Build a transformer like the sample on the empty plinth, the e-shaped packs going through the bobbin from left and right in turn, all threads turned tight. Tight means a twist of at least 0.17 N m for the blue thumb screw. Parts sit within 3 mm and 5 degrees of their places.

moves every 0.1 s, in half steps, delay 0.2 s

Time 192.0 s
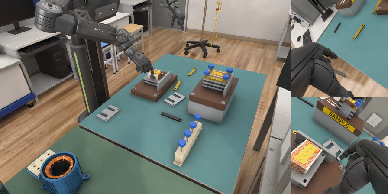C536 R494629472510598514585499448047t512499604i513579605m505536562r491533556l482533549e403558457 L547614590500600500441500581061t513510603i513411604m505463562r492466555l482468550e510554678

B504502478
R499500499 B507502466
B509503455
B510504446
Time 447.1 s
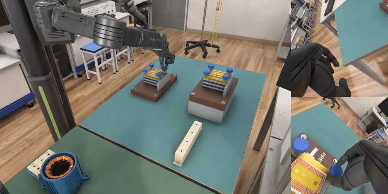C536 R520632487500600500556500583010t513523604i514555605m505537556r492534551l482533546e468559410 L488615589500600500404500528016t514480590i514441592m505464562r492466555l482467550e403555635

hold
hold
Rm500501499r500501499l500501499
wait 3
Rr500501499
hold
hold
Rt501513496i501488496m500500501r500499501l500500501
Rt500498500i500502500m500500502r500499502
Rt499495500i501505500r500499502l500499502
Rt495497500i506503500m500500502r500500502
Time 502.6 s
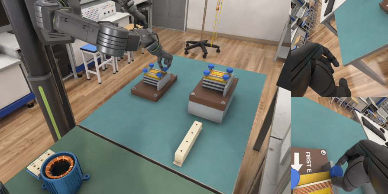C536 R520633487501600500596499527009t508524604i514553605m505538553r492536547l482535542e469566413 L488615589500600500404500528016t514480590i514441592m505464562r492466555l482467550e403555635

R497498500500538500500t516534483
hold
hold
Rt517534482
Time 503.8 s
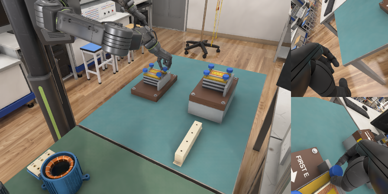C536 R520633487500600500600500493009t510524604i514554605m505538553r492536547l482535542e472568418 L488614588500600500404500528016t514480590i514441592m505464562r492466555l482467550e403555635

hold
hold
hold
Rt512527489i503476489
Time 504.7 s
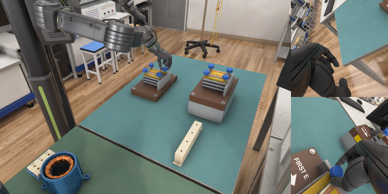C536 R520633487500600500599500485012t509522604i514555605m505538553r492536547l482535542e474567421 L488615589500600500404500528016t514480590i514441592m505464562r492466555l482467550e403555635

Rt502494500i500505500m500500501r500499501l500500501
Rt502494500i499507500m500499505
Rt502496500i499505500m500500505r500498505l500499503
Rt502499500i499502500m500500505r500499504l501498505
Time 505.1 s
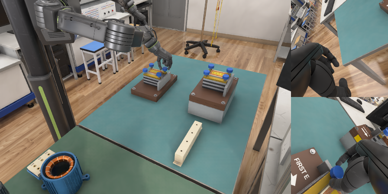C536 R520633487500600500599500485018t510518604i514559605m505538553r492536547l481535543e474567421 L488615589500600500404500528016t514480590i514441592m505464562r492466555l482467550e403555635

R499496499m500500505
R499488499t501501500r500500502l500500503e504484504
R497480500l500500501e504476501
R497474500500498500500m500500501r500500502l500500501e506468503
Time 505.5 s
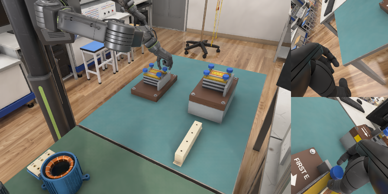C536 R520633487500600500599500485022t512515604i513562606m505537560r492534551l482533548e474567421 L488615589500600500404500528016t514480590i514441592m505464562r492466555l482467550e403555635

R493472501500494500500m500500501l500500501e503466497
R489474503500484500500r500500502l500500501
R482480507500472500500
R473482513500458500500r500500502l501500501
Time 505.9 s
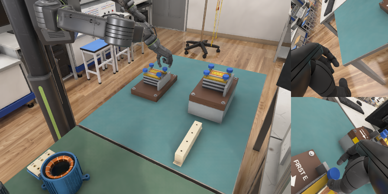C536 R520629488500600500599500486021t513516604i513563606m505537562r492534554l482533549e475562421 L488615589500600500404500528016t514480590i514441592m505464562r492466555l482467550e403555635

R465484515500446500500
R457486520500438500500
R452490522500430500500
R449494525501424501500
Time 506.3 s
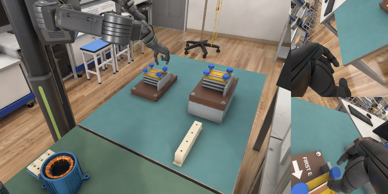C536 R516627489501600500600500505021t513516604i513563606m505537562r492534555l482533550e473560418 L488615589500600500404500528016t514480590i514441592m505464562r492466555l482467550e403555635

R448498527501420501500
R453504524501426501500
R459510521503436500500
R470518515503452500500
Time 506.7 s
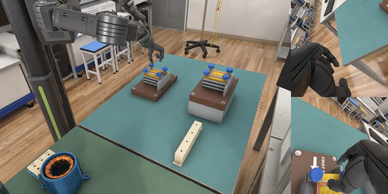C536 R508626494500600499588500548021t513516604i513563606m505537562r492534556l483533550e470558413 L488615589500600500404500528016t514480590i514441592m505464562r492466555l482467550e403555635

R477526511503466500500
R486530506500480500500
R490530501500488500500
R494520500
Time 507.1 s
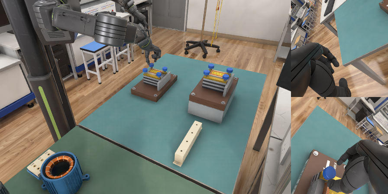C536 R503629497500600500572499569021t513516604i513563606m505537562r492534556l483533550e469558411 L488615589500600500404500528016t514480590i514441592m505464562r492466555l482467550e403555635

hold
hold
hold
hold
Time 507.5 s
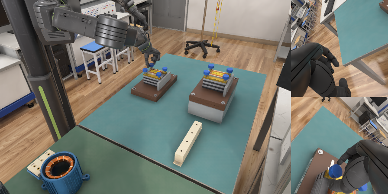C536 R503632497500600500569500572021t513516604i513563606m505537562r492534556l483533550e469560412 L488615589500600500404500528016t514480590i514441592m505464562r492466555l482467550e403555635

Rt500504501i500495500
hold
Rt500505500i500494500
Rt500506500i500494500
Rt500506500i500494500
Rt500502500i500499500
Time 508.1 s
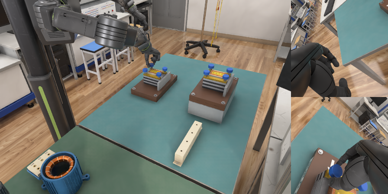C536 R503632497500600500569500572015t513520605i513558606m505537562r492534556l483533550e469560412 L488615589500600500404500528016t514480590i514441592m505464562r492466555l482467550e403555635

Rt501506498i501492498m500500499r500500499
Rt501513496i502485495m500500497r500500497l500500498
Rt502518494i503480493
Rm500500497l500500498
Rt502518494i503481493m500500497r500500498l500500498
Rr500500498
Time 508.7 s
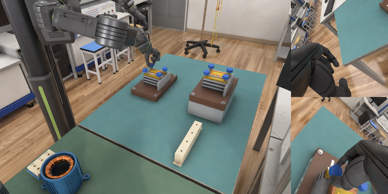C536 R503632497500600500569500572010t513523604i513555606m506537560r492534553l482533548e469560412 L488615589500600500404500528016t514480590i514441592m505464562r492466555l482467550e403555635

Rm500500497r499500498l500500498
hold
Rm500500498r500500498l500501498
Rm500500498r500500498
hold
Rm500501498r500501498l500501498
hold
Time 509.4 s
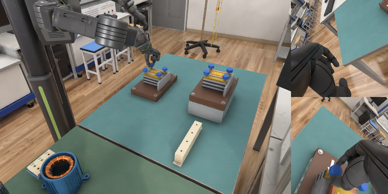C536 R503632497500600500570500572010t513523604i514555606m506537554r492534549l482534545e469560412 L488615589500600500404500528016t514480590i514441592m505464562r492466555l482467550e403555635

hold
Rt501510497i501490497m500499502r500499502l500499502
Rt500496500i500504500r500499503
Rt498496500i501505500m500499503r500499503l500499503
Rt493497500i506502500r500500502
Rt488502500i511498500m500500502r500500502
Rt487506500i513494500l501500501
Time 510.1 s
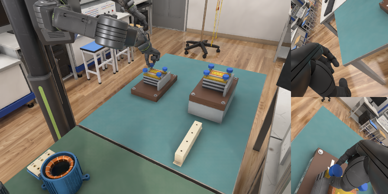C536 R503632497500600500570500572014t512521604i514558606m506537555r492534550l482534545e469560412 L488615589500600500404500528016t514480590i514441592m505464562r492466555l482467550e403555635

Rt492508500i508493500m500500502
Rt501511500i500490499r500500501
Rt510515498i492485496l500500501
Rt514517497i490482494r500500501
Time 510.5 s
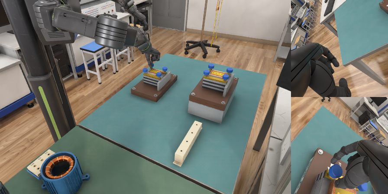C536 R503632497500600500570500572008t498524604i528554606m506537557r492534552l482534547e469560412 L488615589500600500404500528016t514480590i514441592m505464562r492466555l482467550e403555635

Rt516511498i492486495
Ri493487494m500500501
Rt516512497
Rt514514495i494485493r500500501
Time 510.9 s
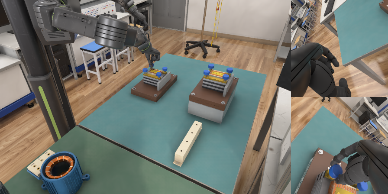C536 R503632497500600500569499572002t501529605i524550606m506537558r492534553l482534548e469560412 L488615589500600500404500528016t514480590i514441592m505464562r492466555l482467550e403555635

Rt514516494l500500501
Rt513518493i495483492
hold
Rt511520493i497481493
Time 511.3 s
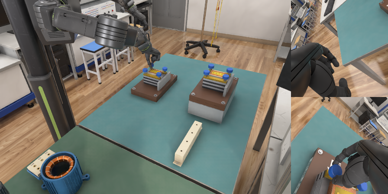C536 R503632497500600500569500572007t507525605i521553606m506537559r492534554l482534548e469560412 L488615589500600500404500528016t514480590i514441592m505464562r492466555l482467550e403555635

Rt510520492
Rt505499499i495501500
Rt504496500i495504500
Rt503495500i496504500
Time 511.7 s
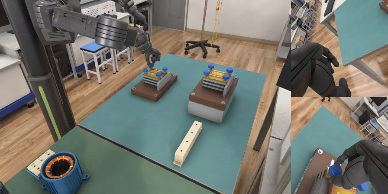C536 R503632497500600500570500572009t512524605i517555606m506537559r492534554l482534549e469560412 L488615588500600500404500528016t514480590i514441592m505464562r492466555l482467550e403555635

Rt497497500i503503500
Rt489500500i510500500
Rt484505500i514495500
Rt486508500i512493500
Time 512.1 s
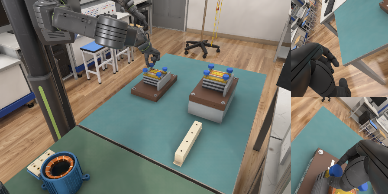C536 R503632497500600500569500572015t515520605i512559606m506537559r492534554l482534549e469560412 L488615589500600500404500528016t514480590i514441592m505464562r492466555l482467550e403555635

Rt495510500i504491499
Rt507514499i496487497
Rt514517497i491483494
Rt516511498
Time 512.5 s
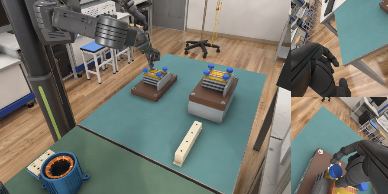C536 R503632497500600500570500572006t498526605i528553606m506537559r492534554l482534549e469560412 L488615589500600500404500528016t514480590i514441592m505464562r492466555l482467550e403555635

hold
Rt515511497i492486494
Rt515513496i492485493
Rt514515494
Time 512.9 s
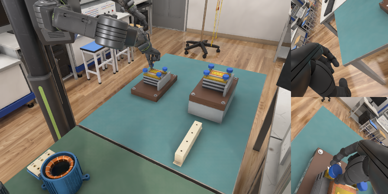C536 R503632497500600500570499572003t503528605i525550606m506537559r492534554l482534549e469560412 L488615589500600500404500528016t514480590i514441592m505464562r492466555l482467550e403555635

Rt514517493i494484492
Rt514518493
Rt513519493i495482493
hold
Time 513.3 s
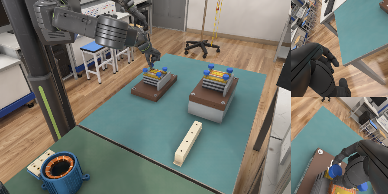C536 R503632497500600500569499572007t506525604i522552606m506537559r492534554l482534549e469560412 L488615589500600500404500528016t514480590i514441592m505464562r492466555l482467550e403555635

Rt506500500i494501500
Rt505497500i495503500
Rt504496500i496504500
Rt499497499i500503499
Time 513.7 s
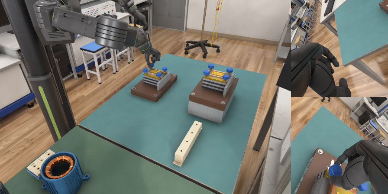C536 R503632497500600500569499572010t512523605i516556606m506537559r492534554l482534549e469560412 L488615589500600500404500528016t514480590i514441592m505464562r492466555l482467550e403555635

Rt492498499i507501499
Rt486503500i513497500
Rt485507500i514493500
Rt491509500i508492500
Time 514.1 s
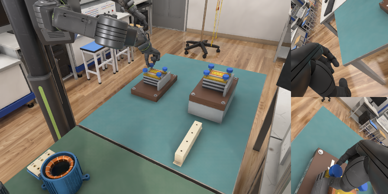C536 R503632497500600500569500572016t512520604i515559605m506537559r492534554l482534549e469560412 L488615589500600500404500528016t514480590i514441592m505464562r492466555l482467550e403555635

Rt502512499i499489498
Rt511516498i492484495
Rt514517497i490483494
Rt516511498i492486495
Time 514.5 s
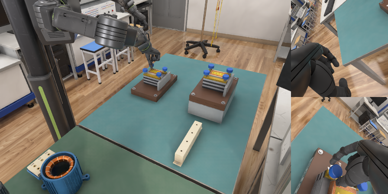C536 R503632497500600500570500572003t499528604i527551605m506537559r492534554l482534549e469560412 L488615589500600500404500528016t514480590i514441592m505464562r492466555l482467550e403555635

Ri493486495
Rt515513496
Rt514515495i493485493
Rt514516494i493484492
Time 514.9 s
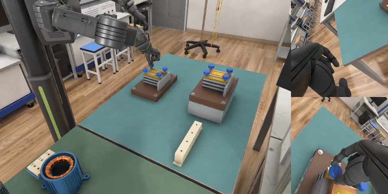C536 R503632497500600500569499572004t503527605i524551606m506537559r492534554l482534549e469560412 L488615589500600500404500528016t514480590i514441592m505464562r492466555l482467550e403555635

Rt513518493
Rt512520492i496482492
Ri497481493
hold
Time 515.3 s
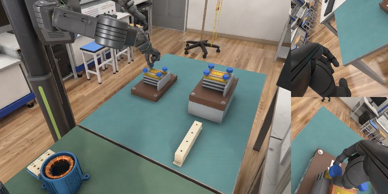C536 R503632497500600500569499572009t509524605i519554606m506537559r492534554l482534549e469560412 L488615589500600500404500528016t514480590i514441592m505464562r492466555l482467550e403555635

Rt502499499i498502500
Rt500495500i499504500
Rt499495500i500504500
Rt494497500i505502500
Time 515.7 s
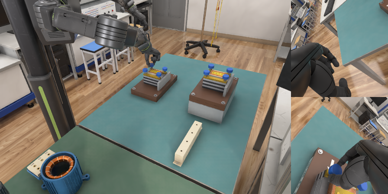C536 R503632497500600500570500572009t516524605i512555606m506537559r492534554l482534549e469560412 L488615589500600500404500528016t514480590i514441592m505464562r492466555l482467550e403555635

Rt487501500i511499500
Rt484506500i514494500
Rt488508500i511493500
Rt497510500i503490499
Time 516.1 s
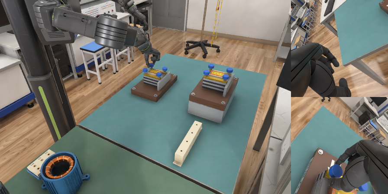C536 R503632497500600500569500572016t512519605i515559606m506537559r492534554l482534549e469560412 L488615589500600500404500528016t514480590i514441592m505464562r492466555l482467550e403555635

Rt508515498i494486496
Rt514517497i490483494
Rt516511498i492486495
Ri494486495
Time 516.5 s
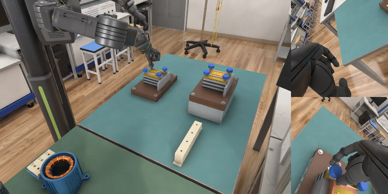C536 R503632497500600500570500572002t500529605i526550605m506537559r492534554l482534549e469560412 L488615589500600500404500528016t514480590i514441592m505464562r492466555l482467550e403555635

Rt515512497i494486494
Rt515514496i493485493
Rt514515494i492484492
Rt514517493
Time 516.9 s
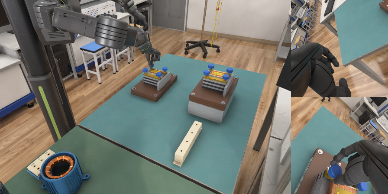C536 R503632497500600500569500572004t504527605i525551606m506537559r492534554l482534549e469560412 L488615589500600500404500528016t514480590i514441592m505464562r492466555l482467550e403555635

Rt513519492
Ri496481493
hold
Rt504500500i495501500
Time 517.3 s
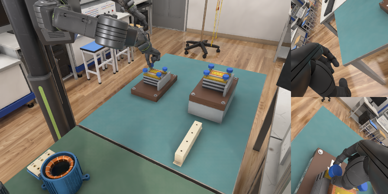C536 R503632497500600500569500572009t509524605i519554606m506537559r492534554l482534549e469560412 L488615589500600500404500528016t514480590i514441592m505464562r492466555l482467550e403555635

Rt502497500i499504500
Rt501496500i500504500
Rt497497499i502503499
Rt490499500i509500500
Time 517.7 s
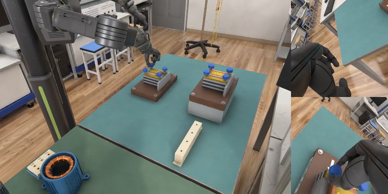C536 R503632497500600500569499572012t515522605i512557606m506537559r492534554l482534549e469560412 L488615589500600500404500528016t514480590i514441592m505464562r492466555l482467550e403555635

Rt485504500i514496500
Rt485507500i513493500
Rt493509499i506492499
Rt504513499i497488498
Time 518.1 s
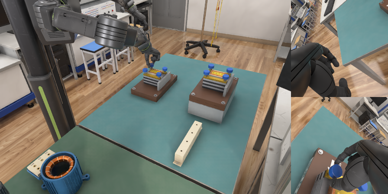C536 R503632497500600500570500572015t506520605i521558606m506537559r492534554l482534549e469560412 L488615589500600500404500528016t514480590i514441592m505464562r492466555l482467550e403555635

Rt512516498i491483495
Rt514516497i491483494
Rt516511498i493486495
Ri493486494
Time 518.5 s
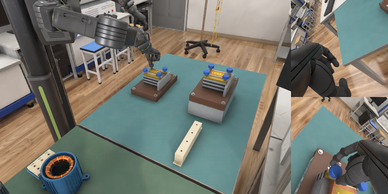C536 R503632497500600500570500572001t501529604i526550606m506537559r492534554l482534549e469560412 L488615589500600500404500528016t514480590i514441592m505464562r492466555l482467550e403555635

Rt516512496i492486493
Rt515514495i491485492
Rt515516494
Rt514518493
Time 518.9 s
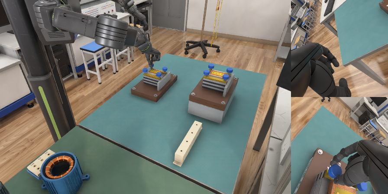C536 R503632497500600500569499572004t503527605i525551606m506537559r492534554l482534549e469560412 L488615589500600500404500528016t514480590i514441592m505464562r492466555l482467550e403555635

Ri498481493
Rt510521492
hold
Rt503498500i496502500
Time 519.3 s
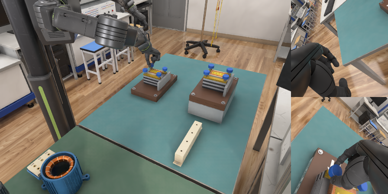C536 R503632497500600500569500572009t510524605i516555606m506537559r492534554l482534549e469560412 L488615589500600500404500528016t514480590i514441592m505464562r492466555l482467550e403555635

Rt503495500i497505500
Rt500495499
Rt494498499i506502499
R499500499t486502500i512497500
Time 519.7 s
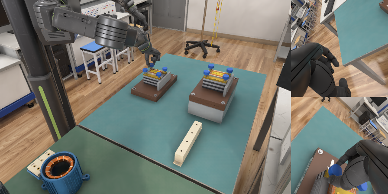C536 R503632497500600500569499572012t514522605i513557606m506537559r492534554l482534549e469560412 L488615588500600500404500528016t514480590i514441592m505464562r492466555l482467550e403555635

Rt484507500i514493500
Rt489508500i509492500
Rt500511499i501490498
Rt510515499i493485496
